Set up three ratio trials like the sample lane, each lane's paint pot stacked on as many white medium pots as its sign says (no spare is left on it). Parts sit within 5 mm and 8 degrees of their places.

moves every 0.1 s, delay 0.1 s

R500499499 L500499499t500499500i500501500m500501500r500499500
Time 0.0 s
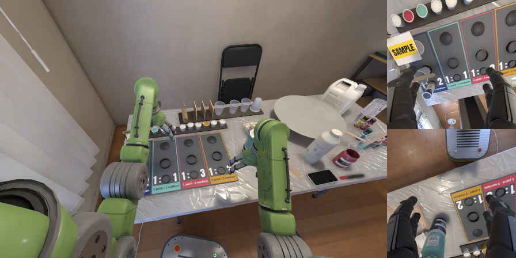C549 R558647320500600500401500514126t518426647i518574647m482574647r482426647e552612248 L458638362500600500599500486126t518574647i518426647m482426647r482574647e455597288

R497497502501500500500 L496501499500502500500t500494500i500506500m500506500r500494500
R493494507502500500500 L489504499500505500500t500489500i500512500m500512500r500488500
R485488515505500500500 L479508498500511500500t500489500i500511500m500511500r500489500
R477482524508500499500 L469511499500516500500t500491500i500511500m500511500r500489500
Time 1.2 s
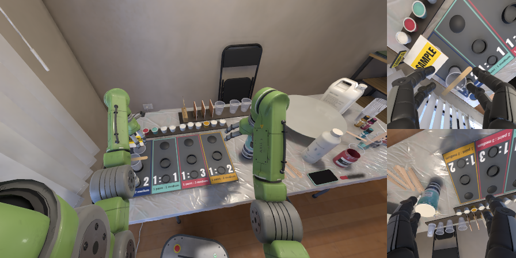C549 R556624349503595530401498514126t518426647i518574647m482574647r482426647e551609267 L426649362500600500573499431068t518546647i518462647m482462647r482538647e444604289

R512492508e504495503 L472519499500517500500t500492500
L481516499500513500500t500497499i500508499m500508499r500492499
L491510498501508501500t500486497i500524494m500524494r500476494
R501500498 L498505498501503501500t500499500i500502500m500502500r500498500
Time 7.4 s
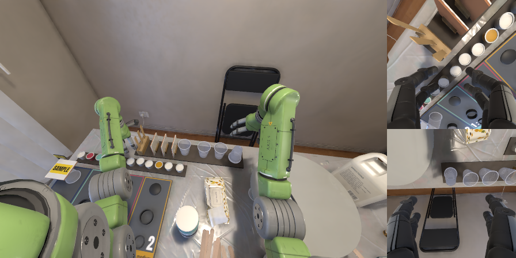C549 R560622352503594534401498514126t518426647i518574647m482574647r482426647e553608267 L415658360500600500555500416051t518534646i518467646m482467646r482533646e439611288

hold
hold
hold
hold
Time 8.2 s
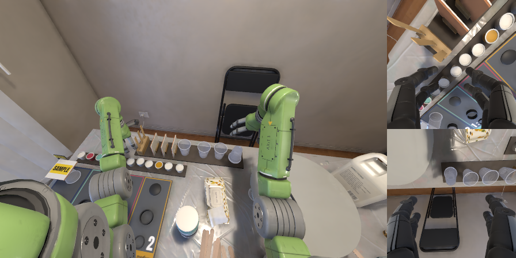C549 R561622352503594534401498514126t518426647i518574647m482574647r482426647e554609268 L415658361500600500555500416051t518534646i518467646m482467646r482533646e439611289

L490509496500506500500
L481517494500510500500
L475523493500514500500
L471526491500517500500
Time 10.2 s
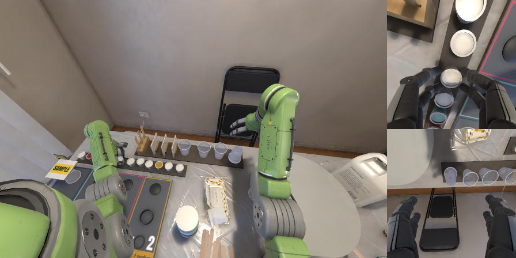C549 R561622352503594534401498514126t518426647i518574647m482574647r482426647e554609269 L393687356500600500512500401029t518522647i518477646m482477646r482523646e431624288

L501505499t500494498i500509497m500509497r500491497
Lt500494498i500509497m500509497r500492497
Lt500496499i500506498m500507498r500494498
L500498499
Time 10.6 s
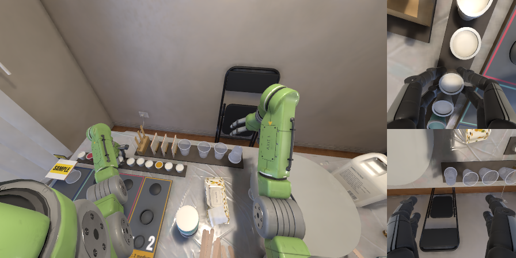C549 R561622352503594534401498514126t518426647i518574647m482574647r482426647e554609269 L394690356500600500512500401017t519516646i518483645m482483645r482517645e431625288

L500491499r500494498
L500481497i500506498
L499467493500502500500t500496498r500493498
L497459486500503500500m500507498
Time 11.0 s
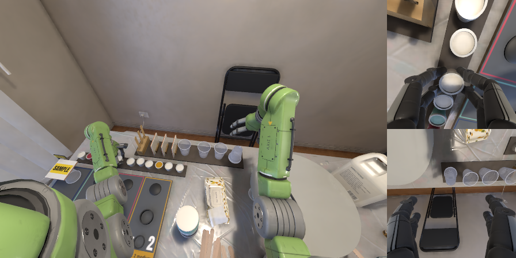C549 R561622352503594534401498514126t518426647i518574647m482574647r482426647e554608269 L393684354500600500511500401017t519517646i518483645m482483645r482517645e431623287

L493460477500503500500t500495498i500507498
L490468468500503500500
L487477459499504500500e502502477
L485484452499504500500e503506474
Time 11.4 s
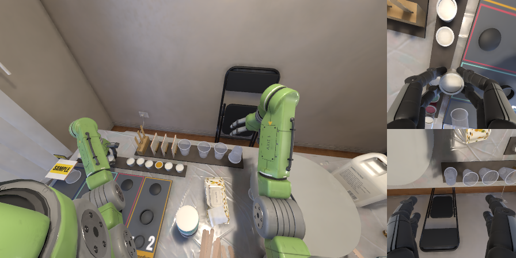C549 R561622352503594534401498514126t518426647i518574647m482574647r482426647e554608269 L389670343500600501506501400017t519516645i518484645m482483646r482517645e432622279

L483492447499504500500
L482498445499504500500
L482504444499505500500
L482507444499505500500
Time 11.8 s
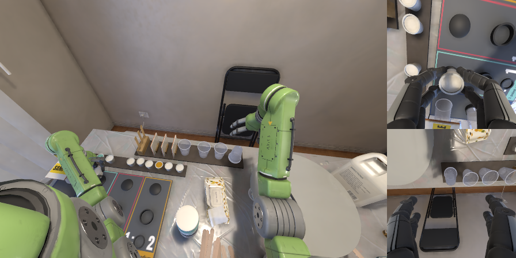C549 R561622353503594534401498514126t518426647i518574647m482574647r482426647e554609269 L383669324500600501501501400017t519516645i518484645m482483646r482517645e434624270

L482509445499505500500
L483509446499504500500
L483510446499504500500
Re500499500 L483510445499504500500e505512485
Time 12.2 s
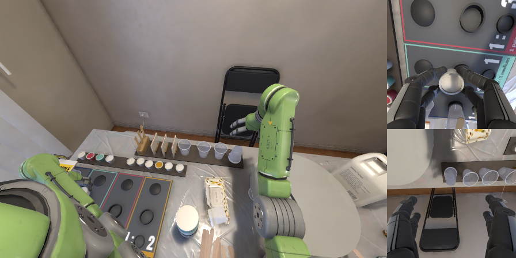C549 R561622353503594534401498514126t518426647i518574647m482574647r482426647e554609269 L374673299500600501493501400017t519516645i518484645m482483646r482517645e437628258

L483512446500504500500
L483514448500504500500
L485518456499504501500
L489522465499503501500
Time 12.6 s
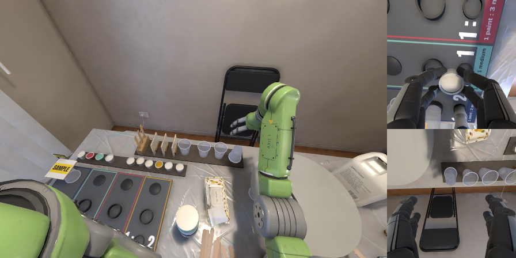C549 R561621353503594534401498514126t518426647i518574647m482574647r482426647e554607269 L368677281501600501488501401017t519516645i518484645m482483646r482517645e438631254

L494522480
L498517492499501500500
L500509498
hold
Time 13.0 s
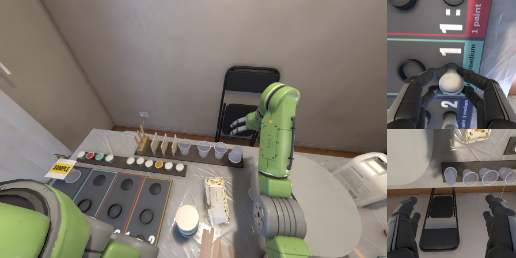C549 R561621353503594534401498514126t518426647i518574647m482574647r482426647e554607269 L366685274501600500486500401017t519516645i518484645m482483646r482517645e439635253

L500499499500500501500
hold
hold
hold
hold
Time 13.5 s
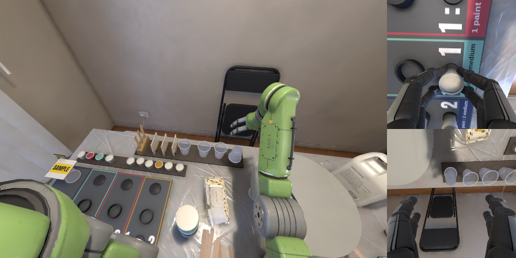C549 R561621353503594534401498514126t518426647i518574647m482574647r482426647e554607269 L366685273500600500486500401017t519516645i518484645m482483646r482517645e439635253

hold
L502500500
hold
L501499499
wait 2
L500503499
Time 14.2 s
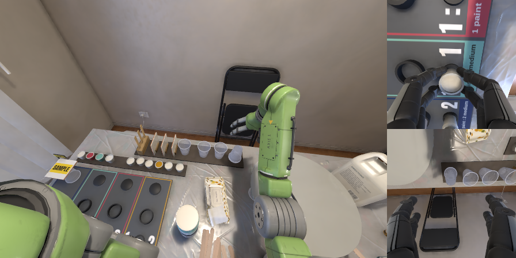C549 R561621353503594534401498514126t518426647i518574647m482574647r482426647e554607269 L366685274500600500486500401017t519516645i518484645m482483646r482517645e439635253

L500507499
L501508499
L501505499
L500502499
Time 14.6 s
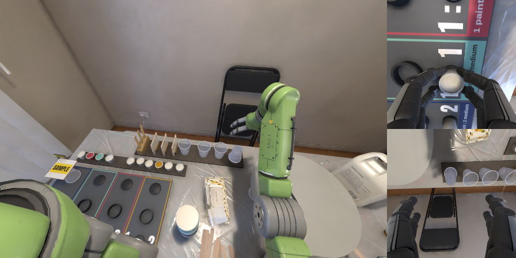C549 R561621353503594534401498514126t518426647i518574647m482574647r482426647e554607269 L366688274500600500486500401017t519516645i518484645m482483646r482517645e439636252

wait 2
L501499499
Lt500497499i500505498m500506498r500494498
Lt500499500i500502500m500502500r500498500
Lt500501500i500499500m500499500r500501500
Lt500501500i500499500m500499500r500501500
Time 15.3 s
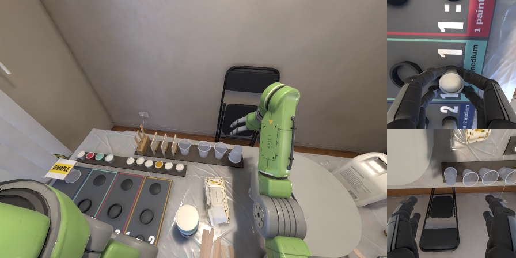C549 R561621353503594534401498514126t518426647i518574647m482574647r482426647e554607269 L366689273500600500486500401018t519517646i518483646m482482646r482518646e439636252

Lt500502500i500498500m500498500r500502500
Lt500502500i500498500m500498500r500502500
Lt500506500i500493500m500494500r500506500
Lt500512500i500488500m500488500r500512500
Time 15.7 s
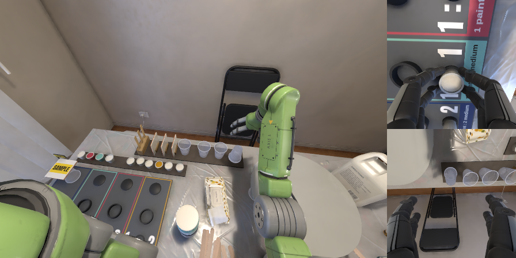C549 R561621353503594534401498514126t518426647i518574647m482574647r482426647e554607269 L366689273500600500486500401023t519520646i518481646m482480646r482520646e439636252

Lt500512501i500487501m500487501r500512501
Lt500509501r500509501
hold
Li500498500m500498500
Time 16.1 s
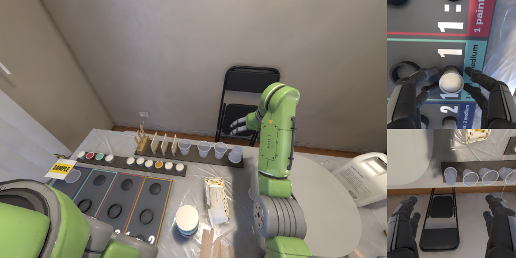C549 R561621353503594534401498514126t518426647i518574647m482574647r482426647e554607269 L366689273500600500486500401049t519533647i518468647m482467647r482532647e439636252

L500498499
L500491499
L501481500
L501471504
L501466510
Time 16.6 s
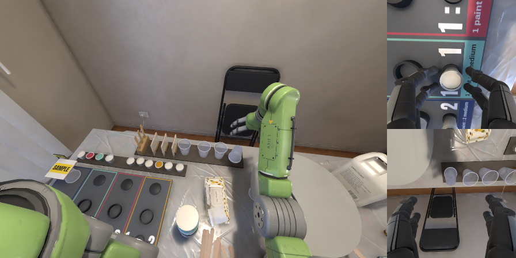C549 R561621353503594534401498514126t518426647i518574647m482574647r482426647e554607269 L366684274500600500486500401051t519534647i518466647m482466647r482533647e439634253

L500472527
L499483543
L499492554
L498496557
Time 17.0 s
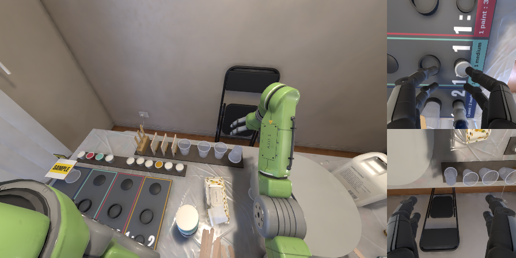C549 R561621353503594534401498514126t518426647i518574647m482574647r482426647e553607270 L366674284500600499486499401051t519534647i518466647m482466647r482533647e435630256

L499499557
L499500556
L500499556
L499499556
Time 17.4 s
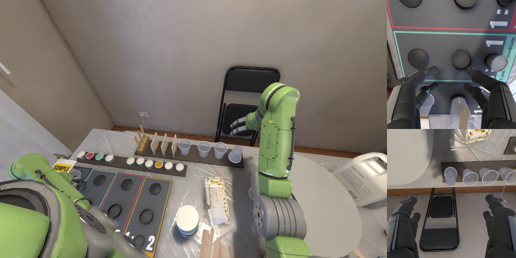C549 R561621353503594534401498514126t518426647i518574647m482574647r482426647e554607269 L365674310500600499486499401051t519534647i518466647m482466647r482533647e426625269

L499499557
L499499557
L499499557
L499500556
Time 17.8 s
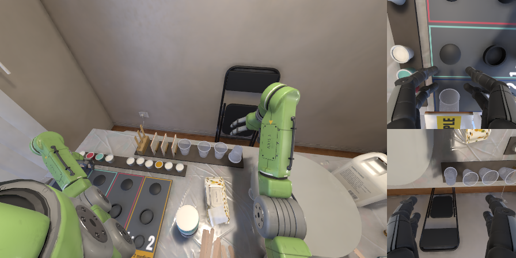C549 R561621353503594534401498514126t518426647i518574647m482574647r482426647e554607269 L365674334500600499486499401051t519534647i518466647m482466647r482533647e419619283

L499502556
L499506552
L499510537
L499513521
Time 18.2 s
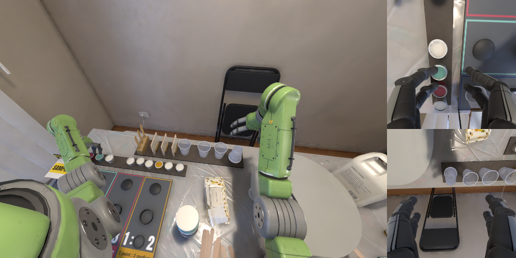C549 R561621352503594534401498514126t518426647i518574647m482574647r482426647e554607269 L364676356501600499486499401051t519534647i518466647m482466647r482533647e413610298

L500509508
hold
hold
hold
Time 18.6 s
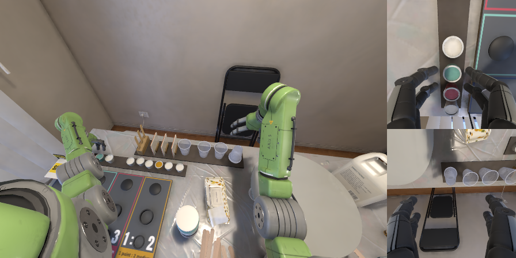C549 R561621352503594534401498514126t518426647i518574647m482574647r482426647e554607268 L364679360500600499486499401051t519534647i518466647m482466647r482533647e412609300

hold
hold
L500505498t500494500i500506500m500506500r500494500
L500512497t500488500i500511500m500512500r500488500
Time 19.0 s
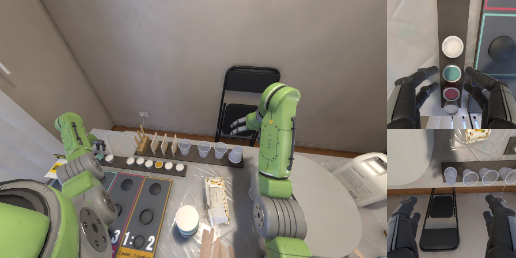C549 R561621352503594534401498514126t518426647i518574647m482574647r482426647e554607269 L364679360500600500486500401051t519534647i518466647m482466647r482533647e412609300

L500518497t500487500i500512500m500512500r500487500
L500520498t500488500i500512500m500513500r500487500
L501517499t500497499i500504499m500505499r500495499
L501513498t500496498i500508497m500507497r500492497
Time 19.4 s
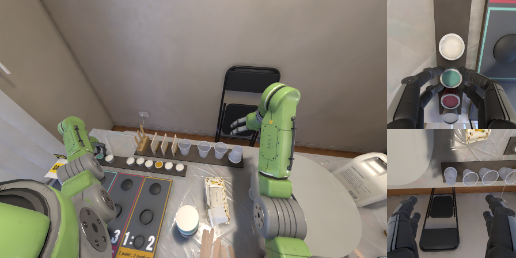C549 R561621352503594534401498514126t518426647i518574647m482574647r482426647e554607269 L364687360500600500486500401024t519519647i518479647m482480647r482519647e411611300

L501506499t500497498m500506497
Lt500496499i500506499r500495498
Lm500504499r500495498
L501498498t500496499i500506499m500505499r500494498
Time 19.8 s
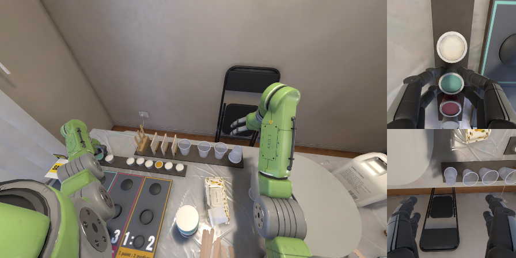C549 R561621352503594534401498514126t518426647i518574647m482574647r482426647e554607269 L364690360500600500486500401019t519517646i518482646m482483645r482516645e411611301

L501492498t500496499i500507498m500506499r500493498
L501483495i500506498m500505499r500494499
L501475483501498500500t500498499i500505498m500503499r500496499e508513483
L502473467500497500500m500504499r500495499e511520473
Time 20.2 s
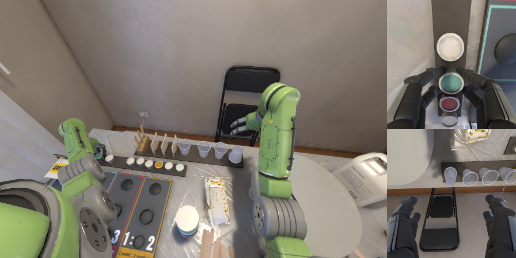C549 R561621352503594534401498514126t518426647i518574647m482574647r482426647e554607268 L364684357500600500487500401018t519516646i518482646m482483645r482516646e413613297

L502479453500496500500t499497499i500506498m500505499r500494498e513524466
L502486447500495500500t499496499i500507498m500506498r500493498
L502493443499495499500t500495499
L502494444499495499500
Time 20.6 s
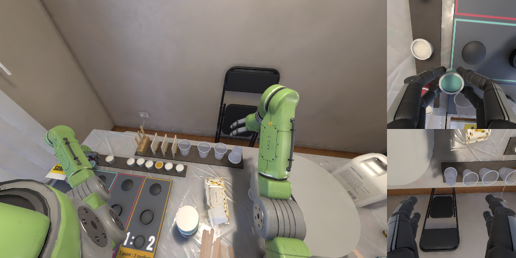C549 R561623352503594534401498514126t518426647i518574647m482574647r482426647e554608269 L365679340499600501492501400018t518517646i518482645m482484646r482516646e418622286

L502495443499495499500i500507498
L502495443500495500500r500493497
L502495443499495500500
L502495443499495500500
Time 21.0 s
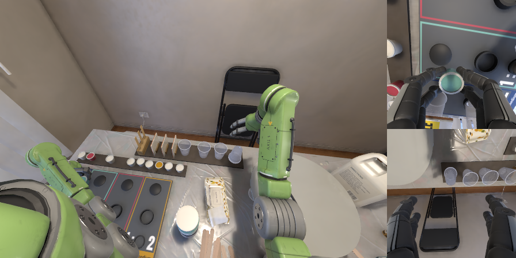C549 R561622353503594534401498514126t518426647i518574647m482574647r482426647e554608269 L365677314499600501500501400018t519516646i518482646m482484645r482516645e426628268

L502495443499495499500
L501495443499495499500
L501496443499495500500
L502497445500496500500
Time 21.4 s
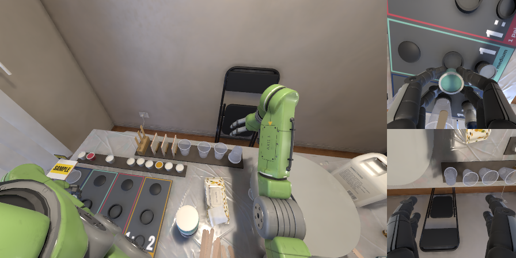C549 R561622353503594534401498514126t518426647i518574647m482574647r482426647e554608269 L366675292500600501507501400018t519516646i518482646m482484645r482516645e433630258

L502500449499496500500
L501504457499497500500
L501509472499498500500e506508494
Re500500501 L501511487t499497499i500507498m500504499r500495499e503509497
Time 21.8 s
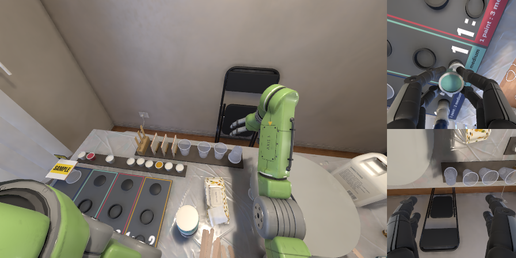C549 R561622353503594534401498514126t518426647i518574647m482574647r482426647e554608269 L366676275500600501511501401018t519516646i518482646m482484645r482516645e437631254

L500508496t499498499i500505498m500503499r500497499
hold
hold
Lm500503499
hold
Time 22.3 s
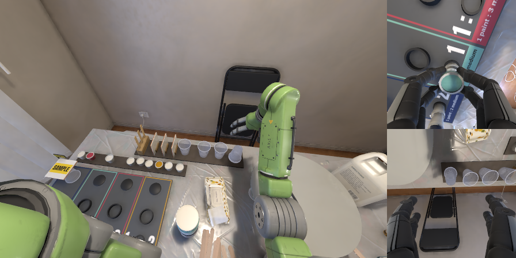C549 R561621353503594534401498514126t518426647i518574647m482574647r482426647e554607269 L366678274500600500511500401018t518517646i518482645m482484645r482517646e438632253

hold
L501503499
L501506498
L501507498
L501505499
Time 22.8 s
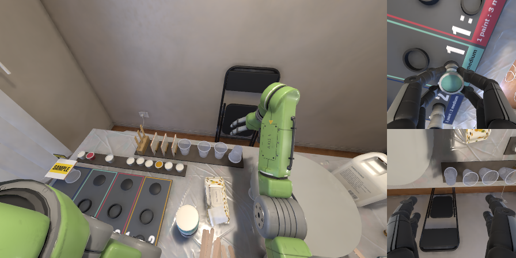C549 R561621353503594534401498514126t518426647i518574647m482574647r482426647e554607269 L366680273500600500511500401018t518517646i518482645m482484645r482517646e439633253

hold
hold
hold
L500500499t500498499i500502499m500501499r500498499
Lt500499500i500501500m500501500r500499500
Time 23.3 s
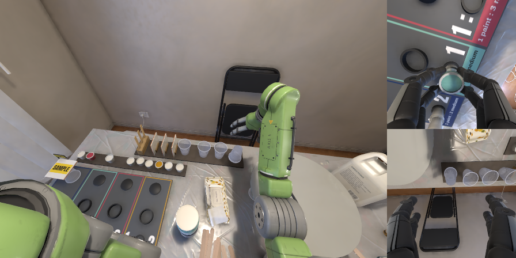C549 R561621353503594534401498514126t518426647i518574647m482574647r482426647e554607269 L366681273500600500511500401018t518517646i518482645m482484645r482517646e439633253

Lt500501500i500499500m500499500r500501500
Lt500502500i500499500m500498500r500502500
Lt500503500i500498500m500498500r500503500
Lt500503500i500497500m500497500r500503500
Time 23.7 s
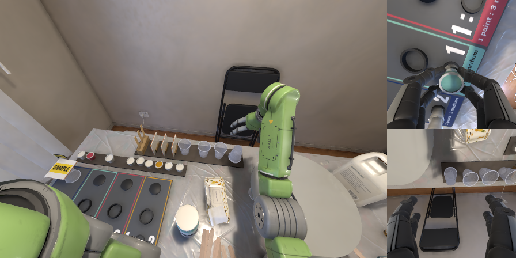C549 R561621353503594534401498514126t518426647i518574647m482574647r482426647e554607269 L366681273500600500511500401021t519518646i518481646m482482646r482518646e439633253

Lt500509500i500491500m500491500r500510500
Lt500514501i500486501m500486501r500514501
Li500489501m500488501
Lt500506500
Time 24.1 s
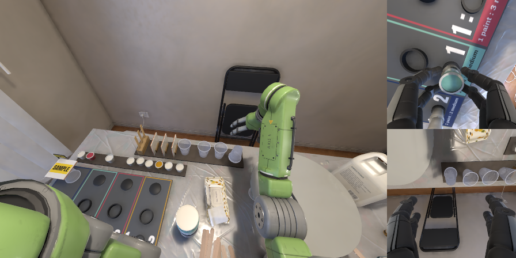C549 R561621353503594534401498514126t518426647i518574647m482574647r482426647e554607269 L366681273500600500511500401039t519528646i518473646m482474646r482527646e439633253

Lr500503500
hold
L501495499m500499500
L501487499
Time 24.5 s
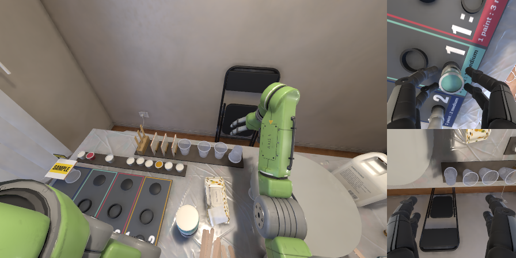C549 R561621353503594534401498514126t518426647i518574647m482574647r482426647e554607269 L366680273500600500511500401051t519534646i518467647m482467647r482534647e439633253

L501478500
L502470503
L508472513
L517481527
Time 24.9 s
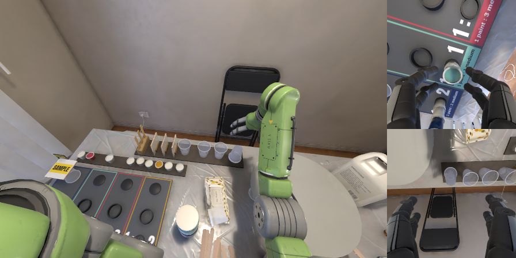C549 R561621353503594534401498514126t518426647i518574647m482574647r482426647e554607269 L367671274499600500511500401051t519534646i518467647m482466647r482534647e438630253

L523491539
L526498545
L527502547
L527503547
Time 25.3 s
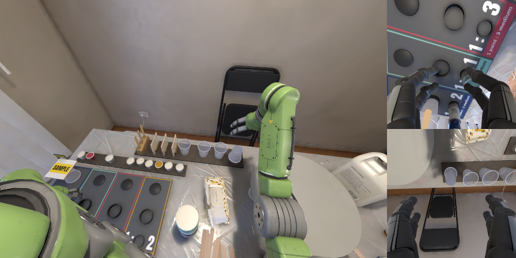C549 R561621353503594534401498514126t518426647i518574647m482574647r482426647e554607269 L376668291499600499511499401051t519534646i518467647m482466647r482534647e441626255

L527503546
L527503547
L527503547
L527503548
